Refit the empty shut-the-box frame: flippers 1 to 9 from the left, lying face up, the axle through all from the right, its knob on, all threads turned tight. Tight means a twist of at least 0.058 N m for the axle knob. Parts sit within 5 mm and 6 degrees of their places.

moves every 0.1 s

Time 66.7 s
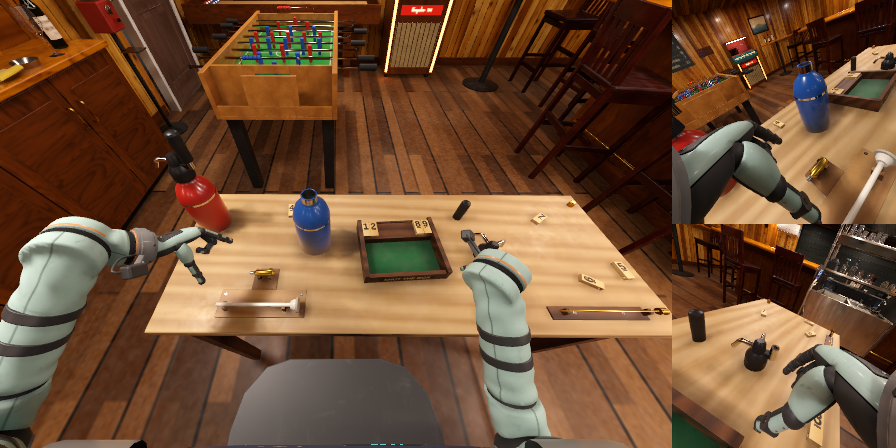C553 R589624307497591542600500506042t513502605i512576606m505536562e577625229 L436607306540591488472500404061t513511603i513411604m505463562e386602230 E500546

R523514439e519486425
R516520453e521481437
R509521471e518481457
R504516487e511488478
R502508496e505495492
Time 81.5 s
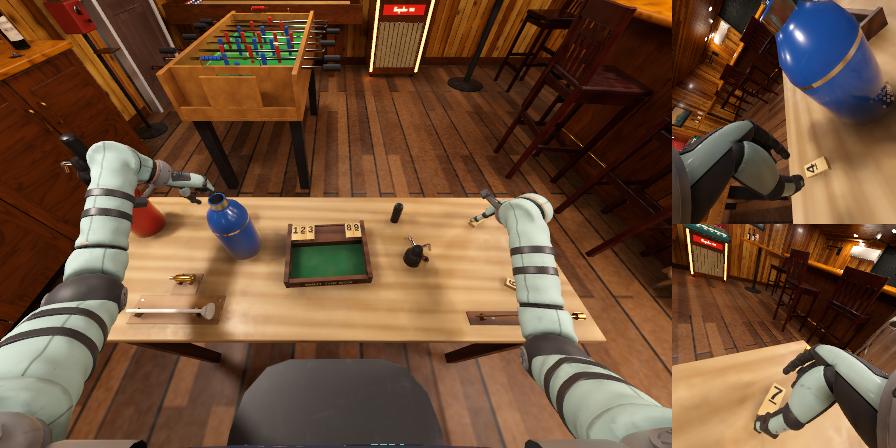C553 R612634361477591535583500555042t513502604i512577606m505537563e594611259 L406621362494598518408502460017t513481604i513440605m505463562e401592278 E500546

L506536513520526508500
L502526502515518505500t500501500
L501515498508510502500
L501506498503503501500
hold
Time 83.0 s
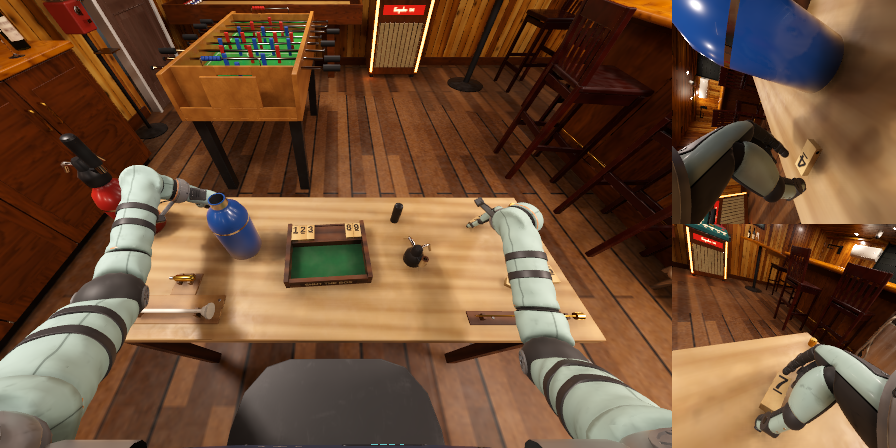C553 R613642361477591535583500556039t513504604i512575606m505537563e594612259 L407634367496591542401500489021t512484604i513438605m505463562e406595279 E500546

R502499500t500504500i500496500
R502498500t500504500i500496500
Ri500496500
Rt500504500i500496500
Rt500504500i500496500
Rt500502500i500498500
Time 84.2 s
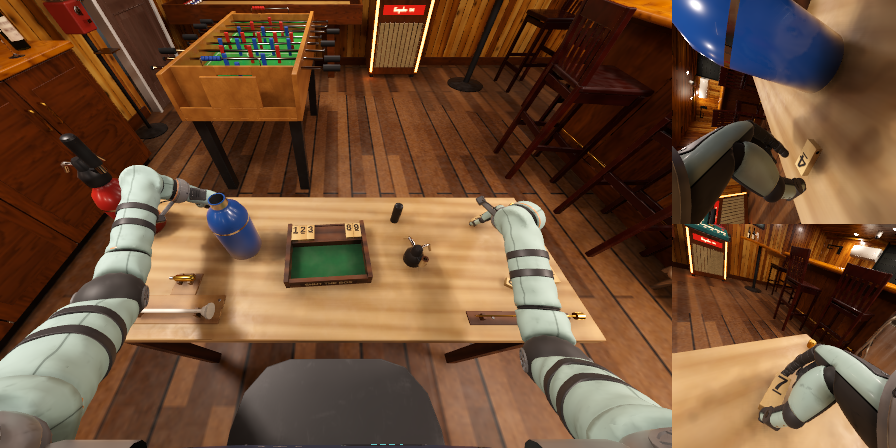C553 R614640361477591535583500555030t513510604i513568606m505537558e594612259 L407634367496591541401500489021t512484604i513438605m505463562e406595279 E500546

R500487499m500500497 L501498499
R500488499
R500488499
R499479499m500500498e504496505
R497467499500499500500
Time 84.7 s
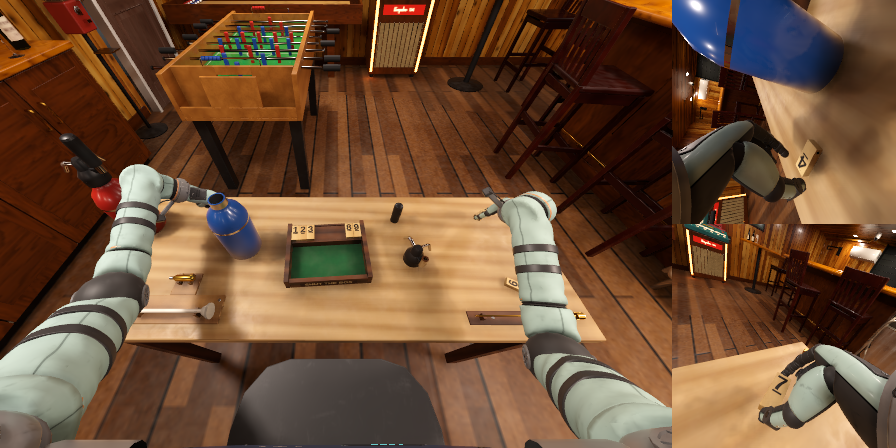C553 R613631361477591535583500556030t513510604i513568606m505537555e595611260 L407634367496591541401500490021t512484604i513438605m505463562e406595279 E500546

R488457498500497500500
R476452497500493500500m500501498
R460458495500488500500
R446468493500485501500
R437481492500483501500e485504505
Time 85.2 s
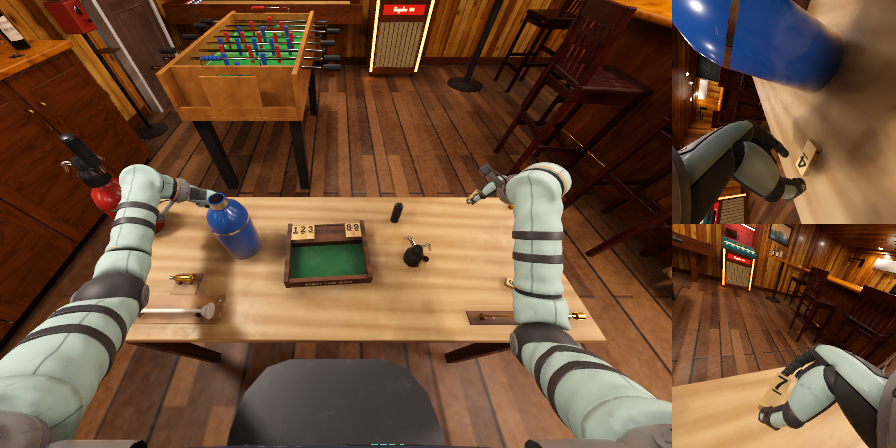C553 R593611358471591530571499571030t513510604i513568606m505538553e591610265 L407634367496591541401500490021t512484604i513438605m505463562e406595279 E500546

R433492492499481500500
R433497491499480500500
R433498491500481501500
R432499492500481501500
R432499492500480501500
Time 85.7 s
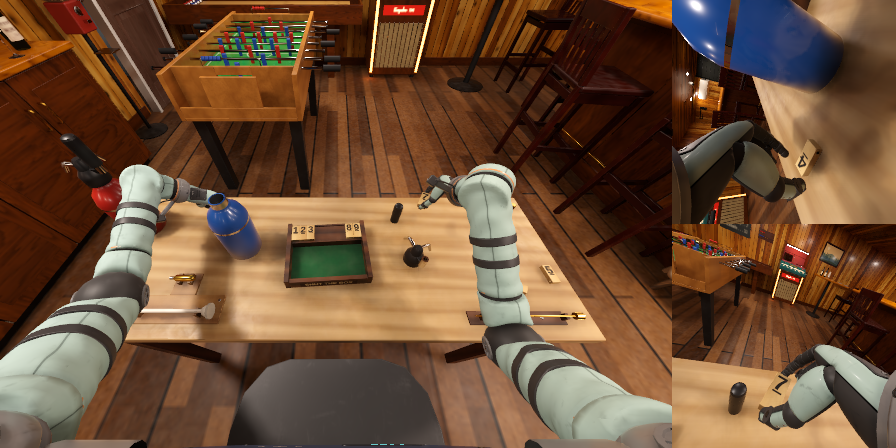C553 R556610354463591518542499591030t513510604i513568606m505538553e581614266 L407634367496591541401500490021t512484604i513438605m505463562e406595280 E500546

R432499491500480501500
R432501491500481501500
R432507492499481501500
R433513492500481501500e490496510
R438524492500482501500e499496508
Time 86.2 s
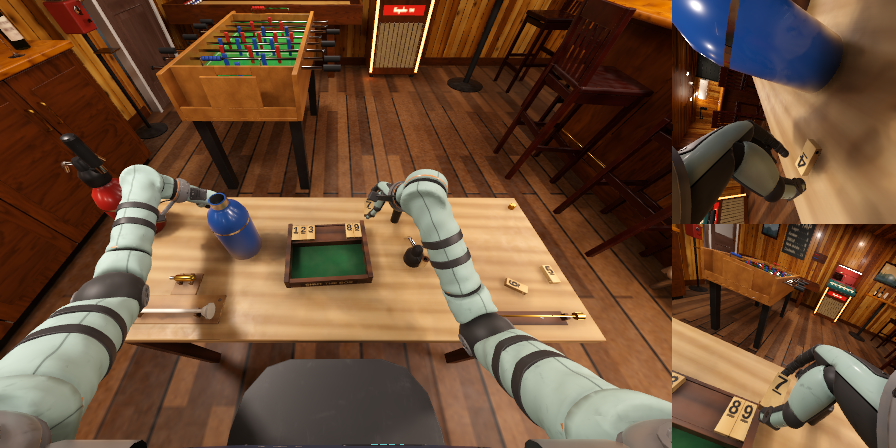C553 R519615349459591503507500600030t513510604i513568606m505538553e571614270 L407634367496591541401500490021t512484604i513438605m505463562e407595279 E500546

R447533493500485501500e494499503
R463533494500489501500
R479528496500493501500
R491519498
R498509498
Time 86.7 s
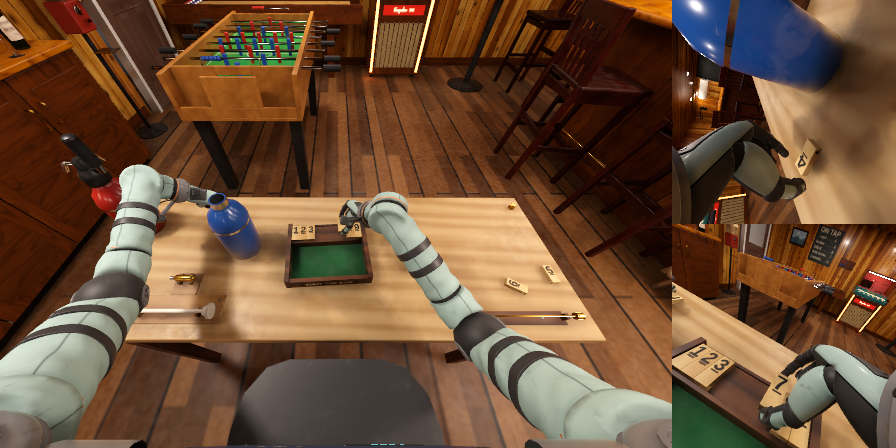C553 R504629347458591497493500600030t513510604i513568606m505538553e568614270 L407634367496591541401500490021t512484604i513438605m505463562e406595279 E500546

R500503499
hold
hold
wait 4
R502498499 L501497498
hold
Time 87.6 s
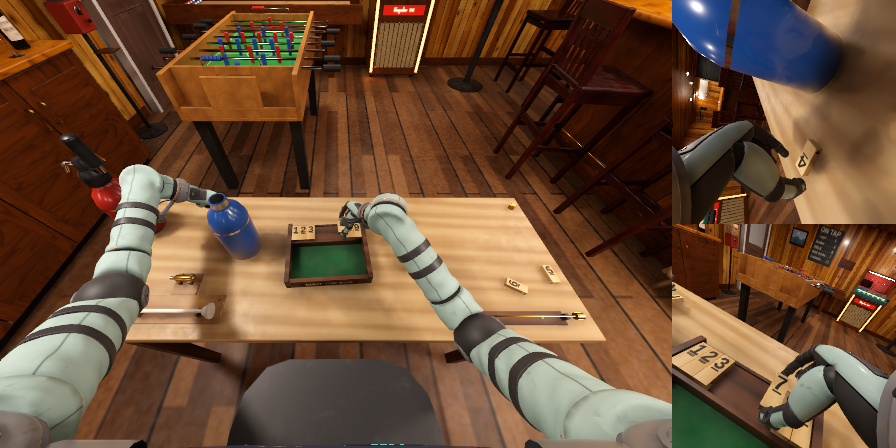C553 R504630347458591497493500600030t513510604i513568606m505538553e568615269 L407634366496591541401500490021t512484604i513438605m505463562e406595279 E500546

hold
L501498499
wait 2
R501500498
R501503498
R501506498
R501507498500500499500
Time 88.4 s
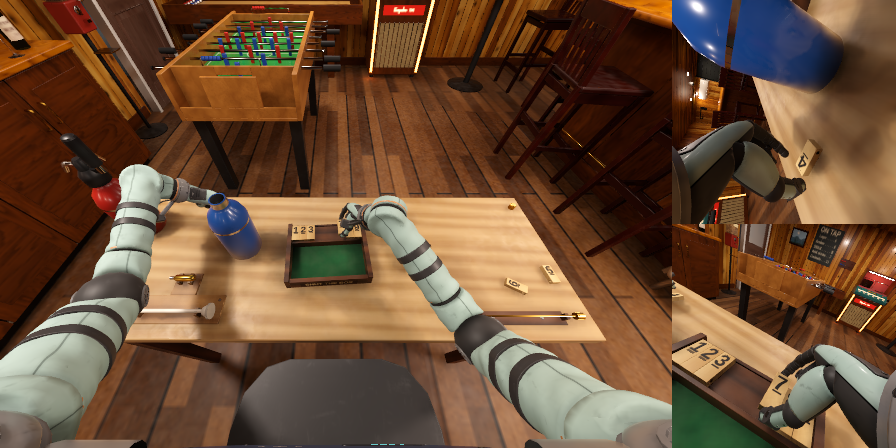C553 R504632346458591497493500600030t513510604i513568606m505538553e569615269 L407634366496591541401500490021t512484604i513438605m505463562e406595279 E500546

R501506498
R501504499
R502501499
R504499499t501509499i501491499
R503499499t500503500i500497500
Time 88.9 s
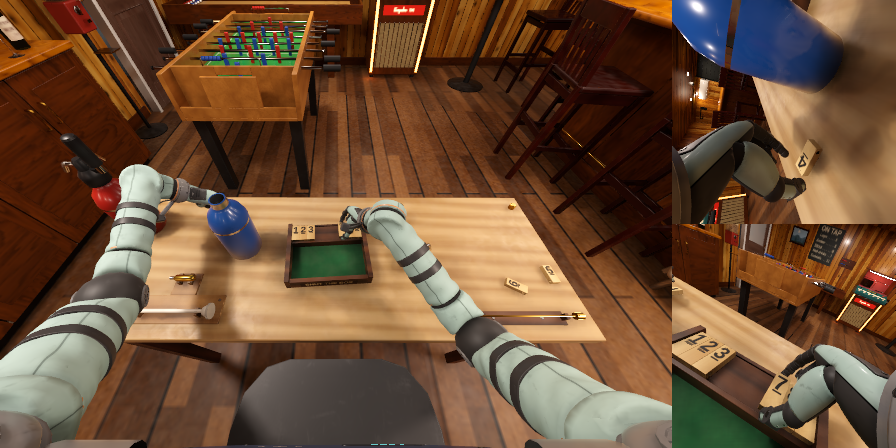C553 R505634346459591497493500600030t513510604i513568606m505538553e569616268 L407634366496591541401500490021t512484604i513438605m505463562e406595279 E500546

R502500499t500499500i500501500
Rt500499500i500501500
R501499498t500498500i500502500
R501498497t500498500i500502500
R501498497t500496500i500504500
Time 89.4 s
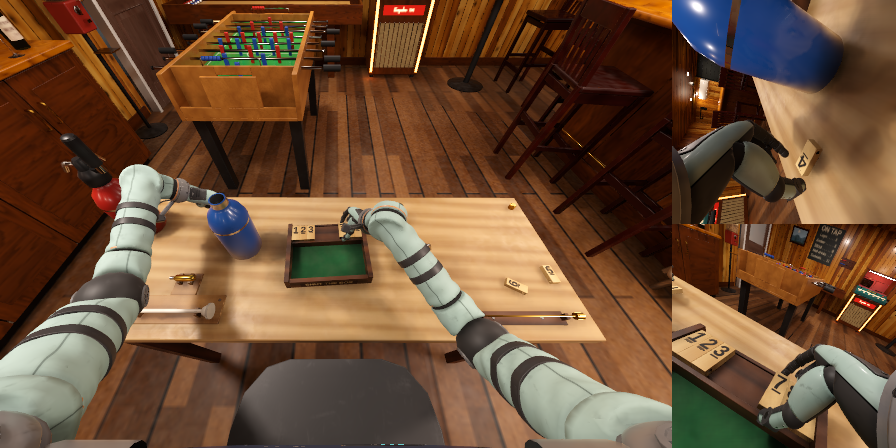C553 R506635346459591497493500600034t513508605i513571606m505538553e569616267 L407634366496591541401500490021t512484604i513438605m505463562e406595279 E500546

R501499497i500503500m500499502
R501499496m500499505
hold
R500499497m500500505
Rm500500504
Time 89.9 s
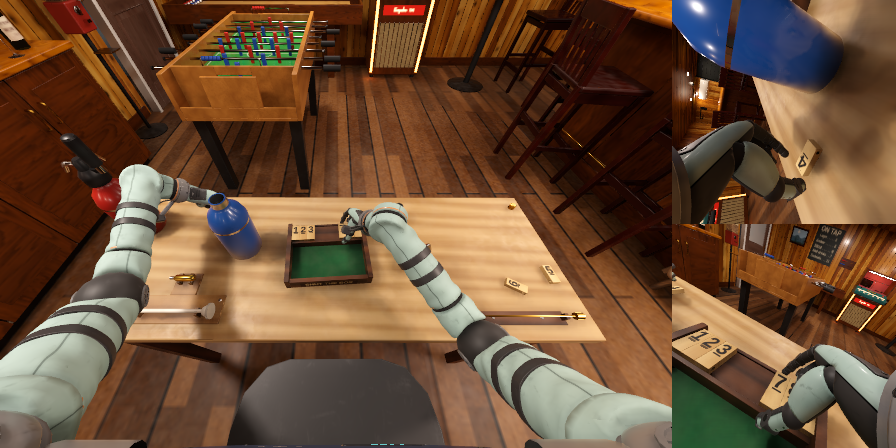C553 R506635345459591497493500600038t513505605i513574606m505537558e570616266 L407634366496591541401500490021t512484604i513438605m505463562e406595279 E500546

R501498499
R501498499
hold
hold
R501498501
R500495502500499501500
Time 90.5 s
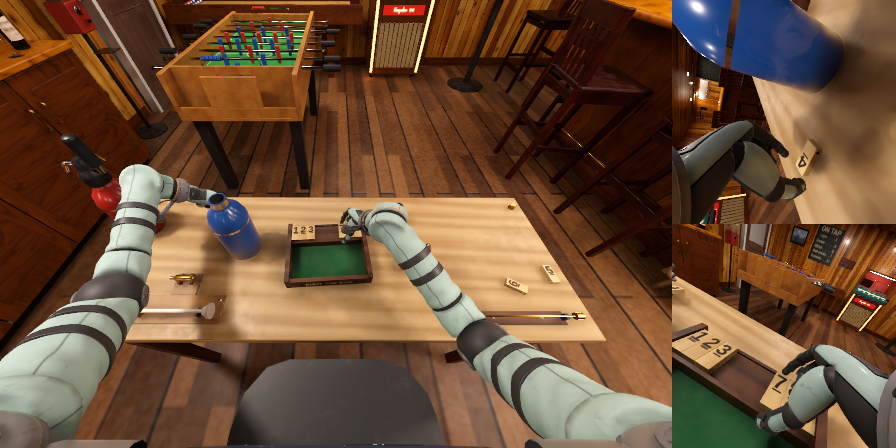C553 R506635345459591497493500600039t513504605i513574606m505537561e570616267 L407634366496591541401500490021t512484604i513438605m505463562e406595279 E500546

R500489501m500500501
R501483500t500498500i500503500
R501484500m500500501 L502498498500499501500
R501486500m500500501
R502481499
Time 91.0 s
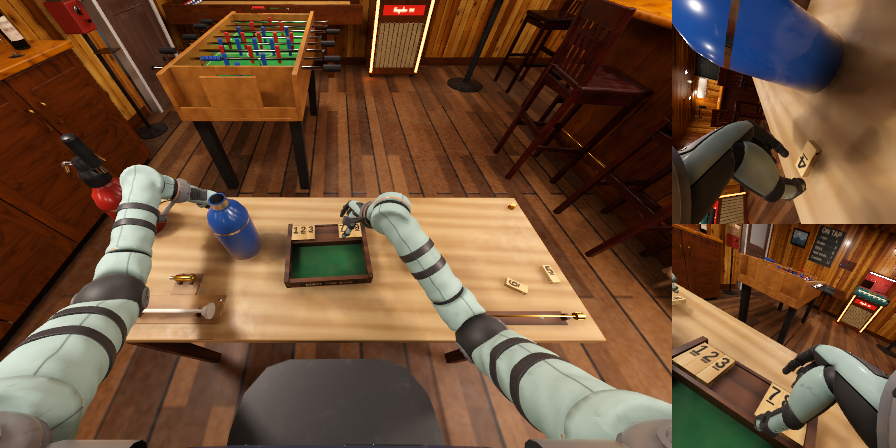C553 R505628346458591497492500600041t513503605i513576606m505537562e569615269 L408634366495591541401500489021t512484604i513438605m505463562e406595279 E500546

R503474498
R510474497
R519480495
R532489492
R546495489500501500500
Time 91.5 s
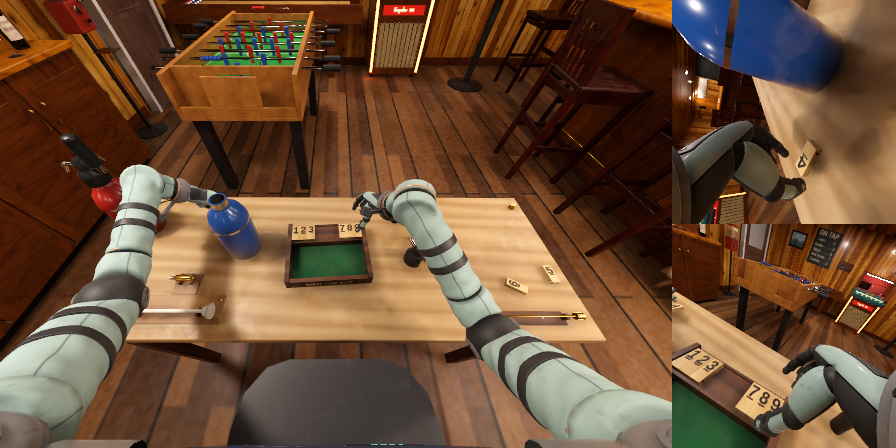C553 R517617343458591497492500600042t513503605i513577606m505537562e574614269 L408634366495591541401500489021t512484604i513438605m505463562e407595279 E500546

R557498487
R563499485
R566499484500501500500
R567499485e539494471
R567499485e535492471
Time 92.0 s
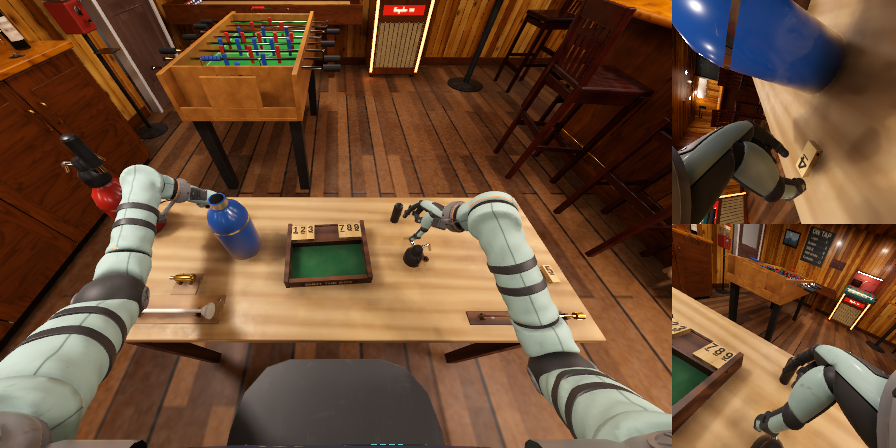C553 R551617336458591498494500600042t513503605i513577606m505537562e596613255 L408634366495591541401499489021t512484604i513438605m505463562e406595279 E500546

R566499485499501500500e532490471
R566499485e528488471
R566499485e525487473
R566499484500501499500e522487475
R566500484e518488479
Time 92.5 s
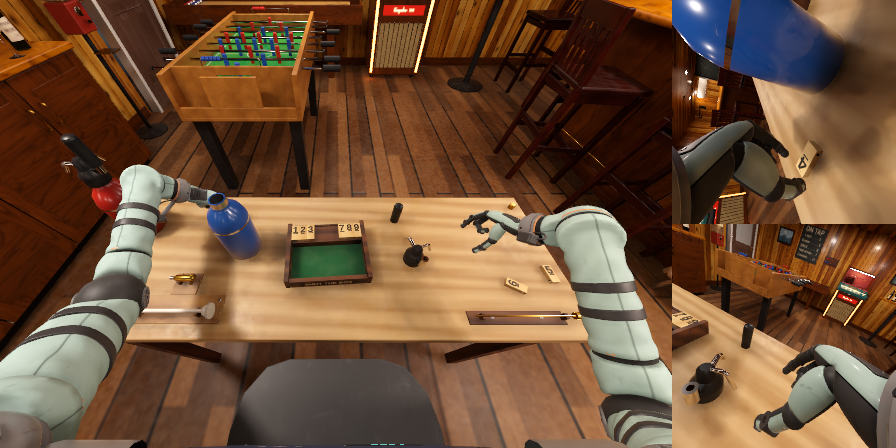C553 R585617329458591498495500600042t513503605i513577606m505537562e611606239 L408634366495591541401499489021t512484604i513438605m505463562e406595279 E500546

R566500485500501500500e516487484
R565499485e515487488
R565499485e513486493
R565500485500501499500e512486498
R564504485e511487502
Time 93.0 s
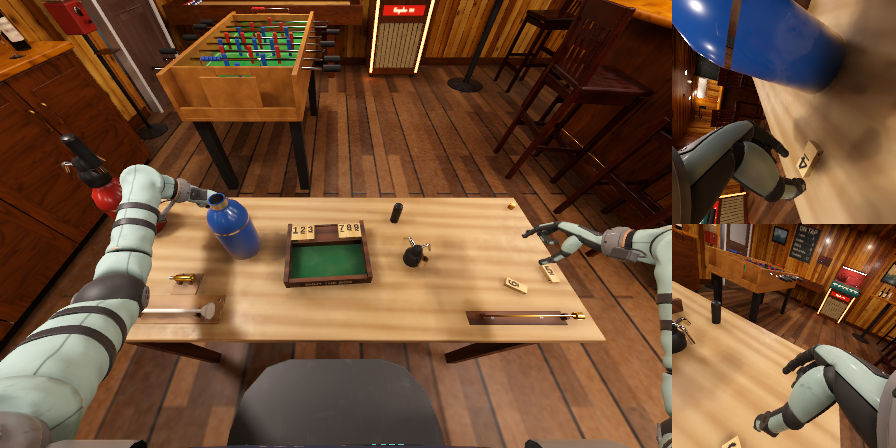C553 R625618320458591499496499600042t513503605i513577606m505537562e619599233 L408634366495591541401499489021t512484604i513438605m505463562e406595279 E500546

R560509486499501499500e509488507
R550518488e504493511
R539527491500501499500
R524530494
R512528497
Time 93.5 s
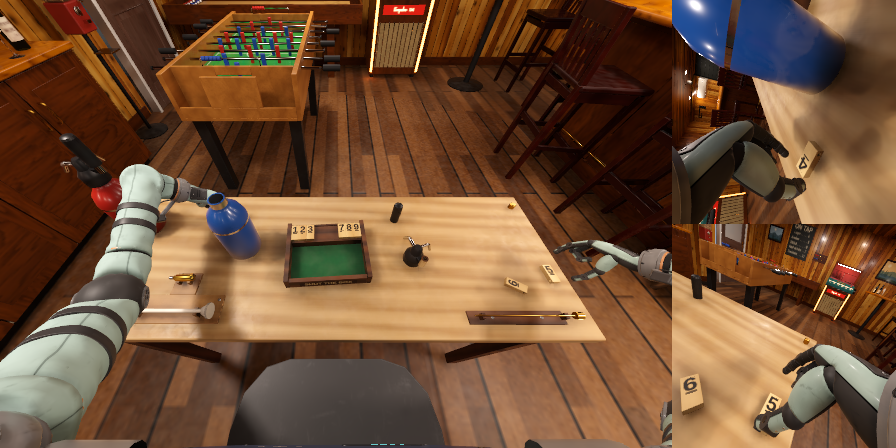C553 R646628316457590500497499600042t513503605i513577606m505537562e621596238 L407634366495591541401499489021t512484604i513438605m505463562e406595279 E500546

R504519498
R500508499
R499502499
hold
hold
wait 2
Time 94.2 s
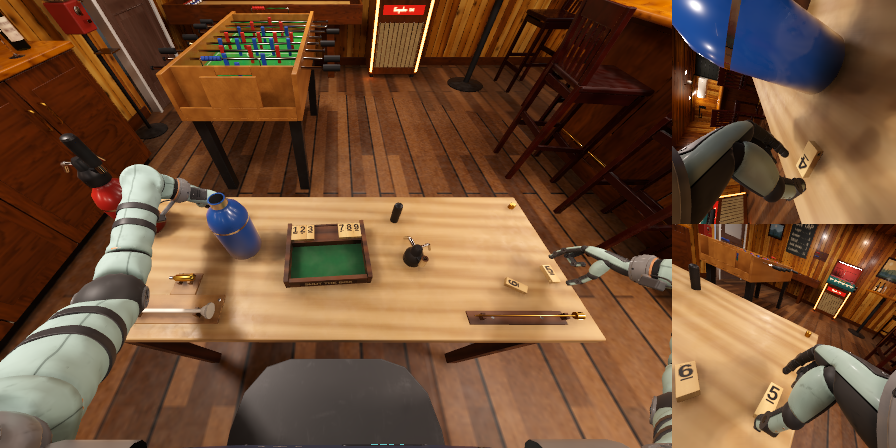C553 R648634316458591499498500600042t513503605i513577606m505537562e620597239 L407634366495591541401499489021t512484604i513438605m505463562e406595279 E500546

R498499499 L499499499
R497498499 L498499499
hold
hold
hold
L501503499
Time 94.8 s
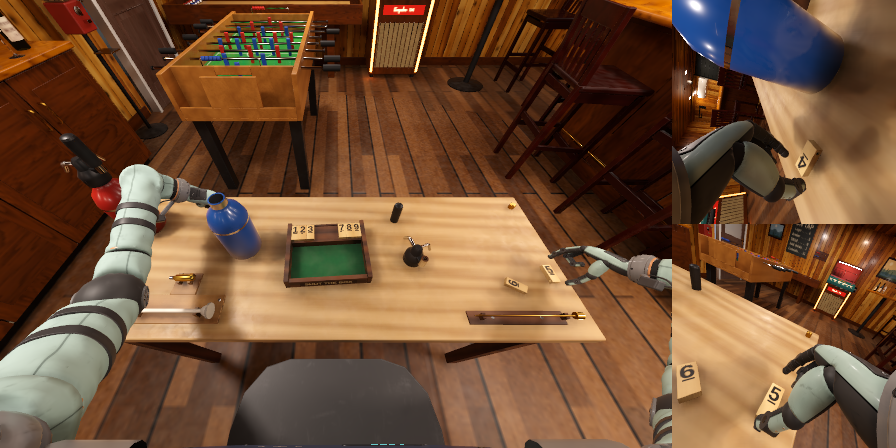C553 R647634316458591499498500600042t513503605i513577606m505537562e620597239 L407634366495591541401499489021t512484604i513438605m505463562e406595279 E500546

L502507500
L503511500500501499500
L504513499
L504512499
L502508499t500497500i500502500
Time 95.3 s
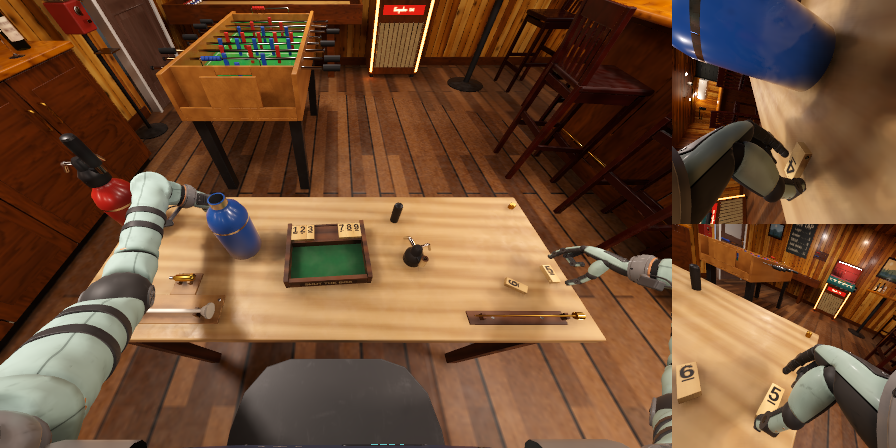C553 R647634316458591499498500600042t513503605i513577606m505537562e620597239 L409640367496591541400500490021t512484604i513438605m505463562e408596280 E500546

L501503499t500495500i500504500
L501500499i500504500
L502499499t500496500i500504500
Lt500496500i500504500
L501498499i500504500
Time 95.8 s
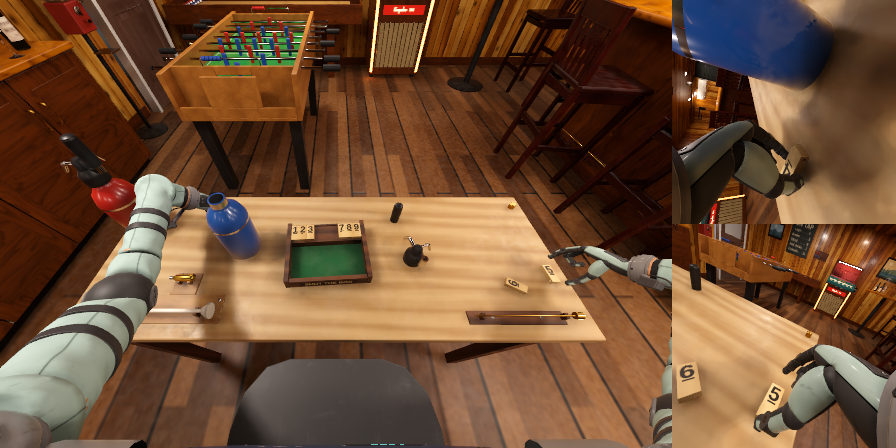C553 R647634316458591499498500600042t513503605i513577606m505537562e620597239 L410642367496591541400500490013t513478604i513442605m505463562e408596280 E500546

Lt500496500i500504500
Li500504500
Lt500499499i500502499
Lt501495498i501506498m500500499
Lt501490497i501510497m500500497
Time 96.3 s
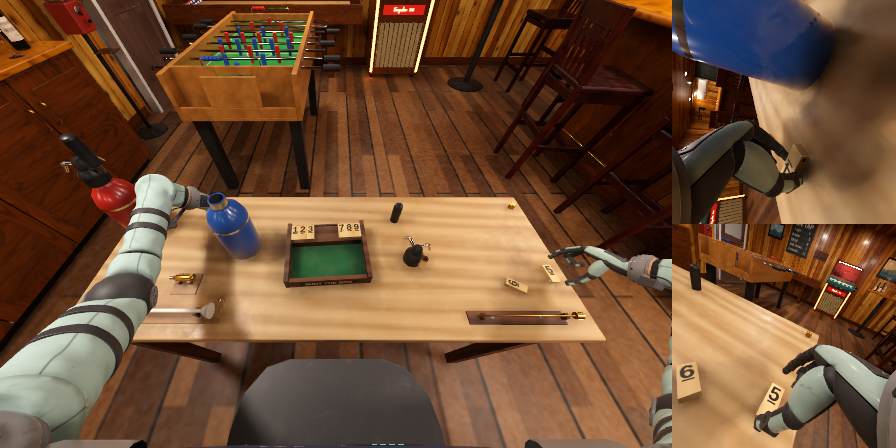C553 R647634316458591499498500600042t513503605i513577606m505537562e620597239 L410642367496591541400500490010t513477604i513445605m505463562e409596280 E500546

hold
L499496499m500500497
L499493499m500500497
L500490499
L500488498m500500497
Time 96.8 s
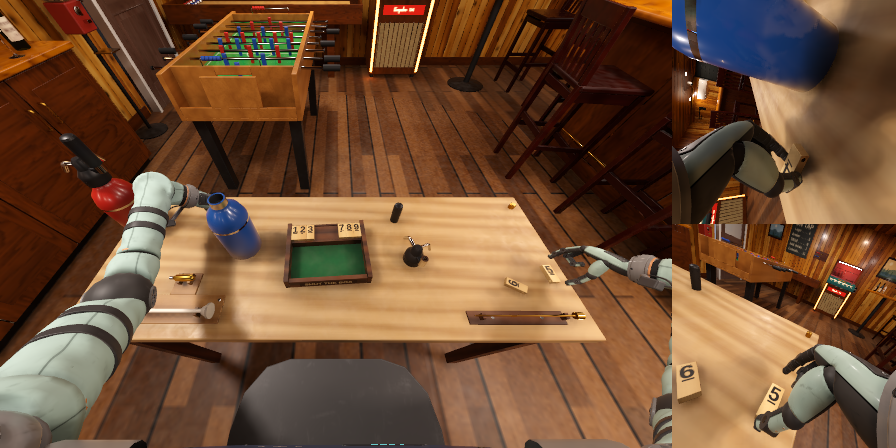C553 R647634316458591499498500600042t513503605i513577606m505537562e620597239 L410640367496591541401500490009t513476604i513446605m505463558e408596280 E500546

L499489498
L499491499
L499486499m500500498
L499478499
L499465499
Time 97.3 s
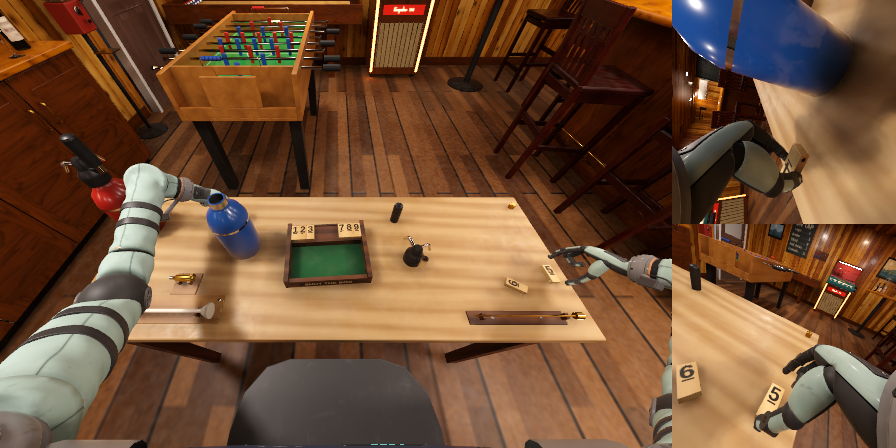C553 R647634316458591499498500600042t513503605i513577606m505537562e620597239 L410632367496591541401500490009t513476604i513446605m505463555e406595279 E500546

L500452499m500499498
L499441499
L500434499
L500432499e491473513
L502434497
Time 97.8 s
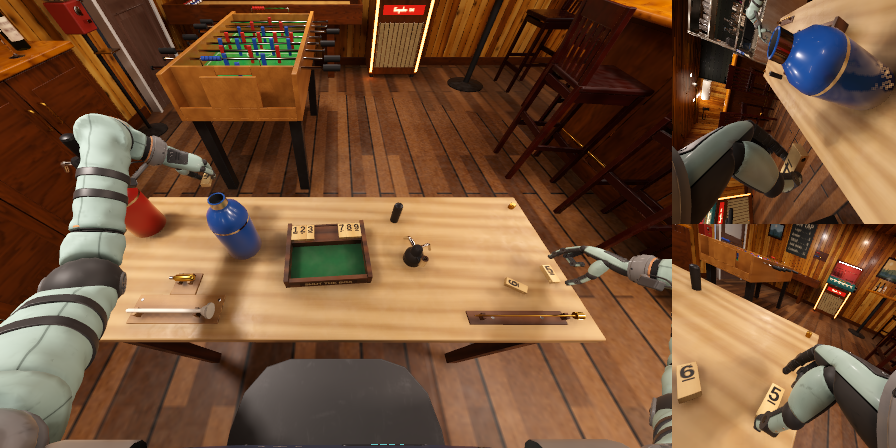C553 R647634316458591499498500600042t513503605i513577606m505537562e620597239 L410600367495591542401500490009t513476604i513446605m505462553e400585283 E500546

L512441492500501499500
L525450484
L540463475
L551476469
L557487466500501499500e503510497
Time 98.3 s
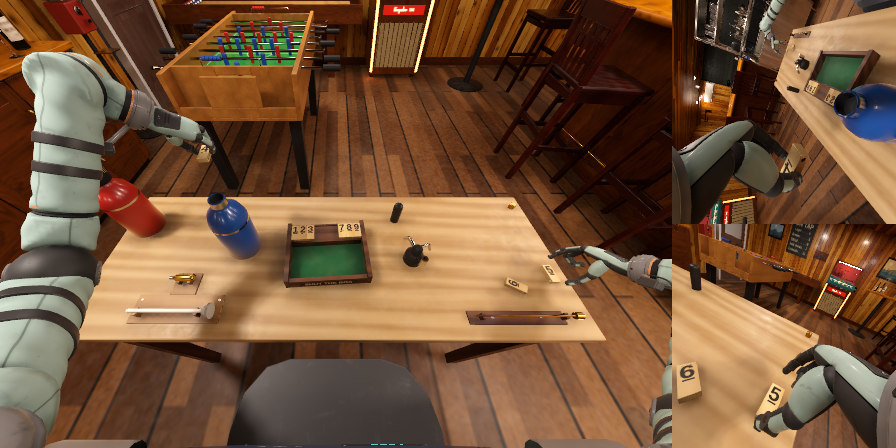C553 R647634316458591499498500600042t513503605i513577606m505537562e620597239 L427576357495591542401499490009t513476604i513446605m505462553e395579283 E500546

L559494465e508513499
L559500465499502499500e510512501
L559505465e513512502
L559513465e517516502
L559521465e522522501
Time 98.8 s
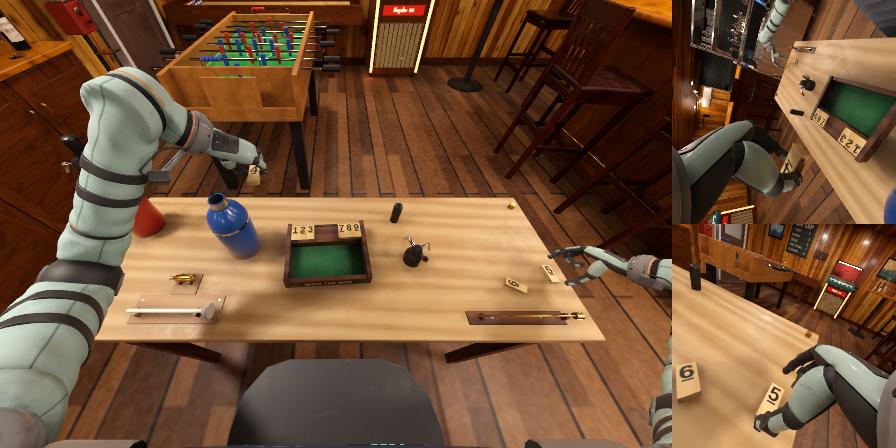C553 R647634316458591499498500600042t513503605i513577606m505537562e620597239 L457577340496591542400499491009t513476604i513446605m505462553e401586283 E500546

L558532465e529531497
L555543467500502499500e533539489
L543551474e531543477
R499498499 L529556481e526544466
L514558489t500491498e518539460
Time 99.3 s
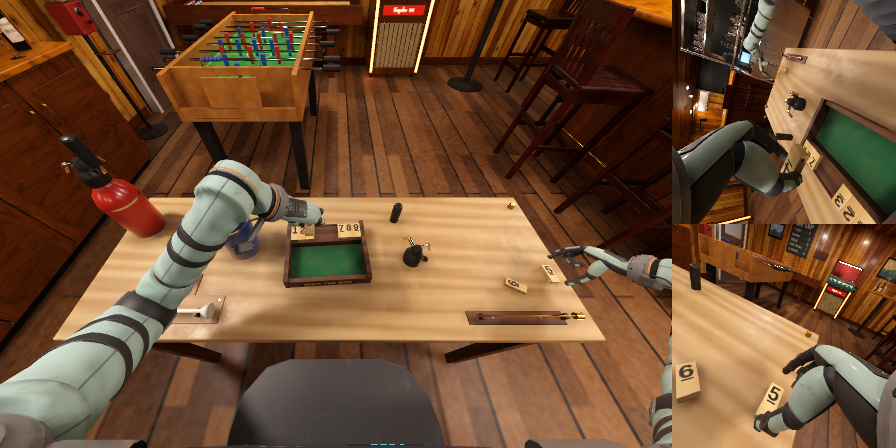C553 R647635316458591499498500600042t513503605i513577606m505537562e619597239 L486603324497591542400500493009t513476604i513446605m505462553e416606274 E500546

L504557496e510531460
L500550499e506522466
L499541499e504515473
L499530499
L499520499
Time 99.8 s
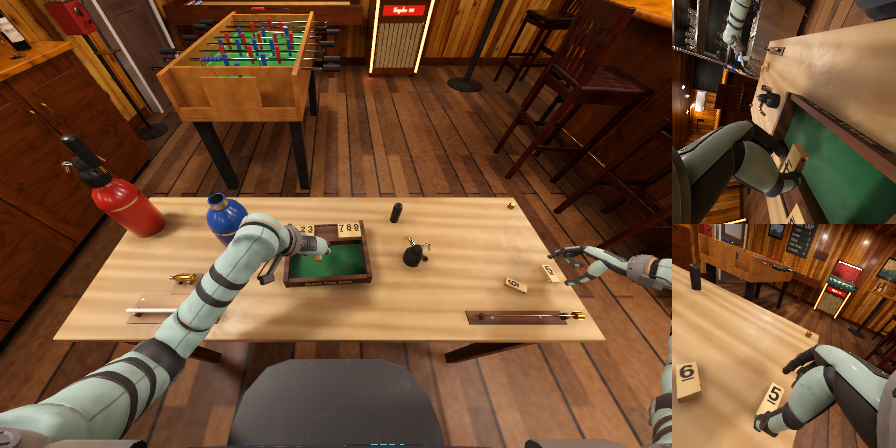C553 R647635316458591499498500600042t513503605i513577606m505537562e619597239 L487629323497591542400500493009t512476604i513446605m505462553e420617258 E500546

L499511499
L499504499
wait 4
L499499499
hold
hold
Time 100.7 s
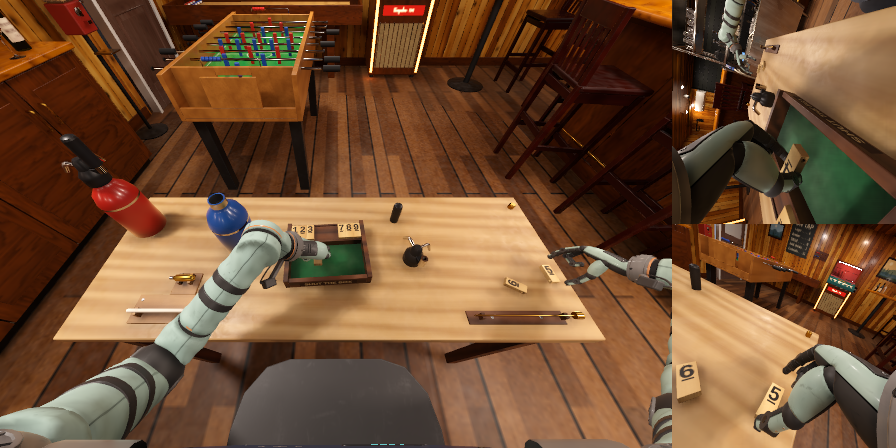C553 R647635316458591499498500600042t513503605i513577606m505537562e619597239 L487633323497591542400500493009t512476604i513446605m505462553e420618256 E500546

hold
L499502500
L499507500
L499511499499499499500
L498513499
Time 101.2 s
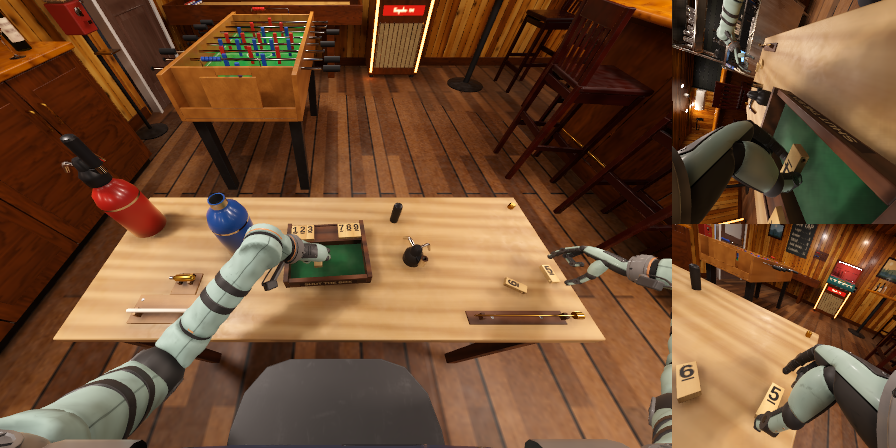C553 R647635316458591499498500600042t513503605i513577606m505537562e619597239 L487637324498591541400501492009t512476604i513446605m505462553e420619255 E500546

L498512499499500500500
L499508499499500500500t500493498i501507498
L498504499t500498499i501502499
Lt500501500i500499500
L498499499t500501500i500499500
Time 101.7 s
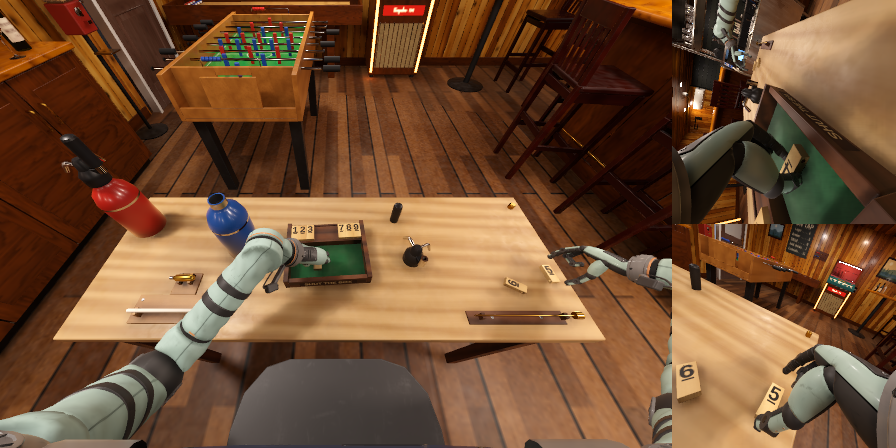C553 R647635316458591499498500600042t513503605i513577606m505537562e619597239 L487640323497592540400500492011t512477604i513445605m505462553e420619253 E500546

Lt500502500i499498500
Lt500502500i500498500
Lt500504500i500496500
Lm500501502
Lt500503500m500501506
L499498499t501502500m500501507
